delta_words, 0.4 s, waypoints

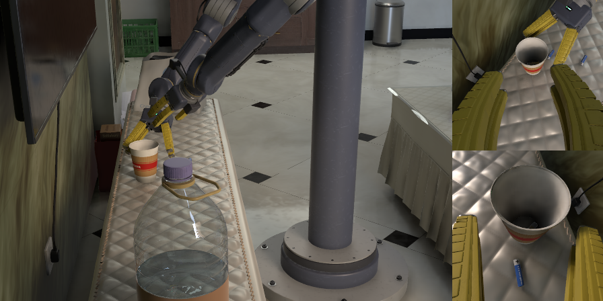R -250 749 1912, -18 59 -78, -98 0 22, 110. L -179 586 1778, -52 65 56, 74 0 68, 59. Camera 821, 0 36 93, 100 1 0

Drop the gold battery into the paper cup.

R right 16 up 28 away 62 tipnear 1 cw 1 L left 1 up 1 tipaway 0 close 1
